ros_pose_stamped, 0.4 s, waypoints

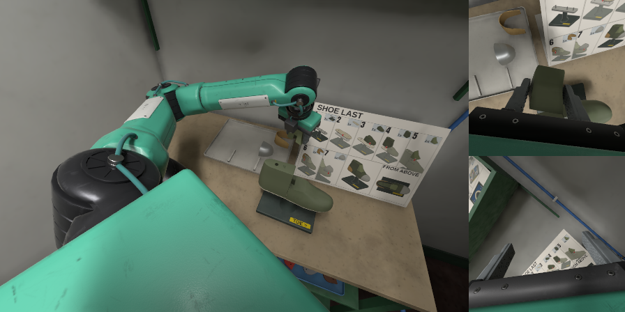R 607 -243 381, 91 40 7, 34 -67 -66, 110. L 577 267 246, 32 0 -95, 2 -100 0, 53. Base. Head 47 49. Camera 107 57 690, 44 48 -76, 73 -68 0
right_pose: {position: {x: 0.6072, y: -0.2425, z: 0.3807}, orientation: {x: -0.674, y: 0.105, z: -0.617, w: 0.393}}
right_gripper: {position: 0.1100}
left_pose: {position: {x: 0.5767, y: 0.2667, z: 0.2458}, orientation: {x: -0.987, y: -0.008, z: -0.163, w: 0.001}}
left_gripper: {position: 0.0530}
base: {forward: 0.0000, left: 0.0000, turn_left: 0.000}
head: {pan: 0.825, tilt: 0.856}

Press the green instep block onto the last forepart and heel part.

right_pose: {position: {x: 0.6070, y: -0.2424, z: 0.3808}, orientation: {x: -0.674, y: 0.105, z: -0.617, w: 0.393}}
left_pose: {position: {x: 0.5444, y: 0.2150, z: 0.2676}, orientation: {x: -0.961, y: 0.223, z: -0.159, w: -0.036}}
left_gripper: {position: 0.0434}
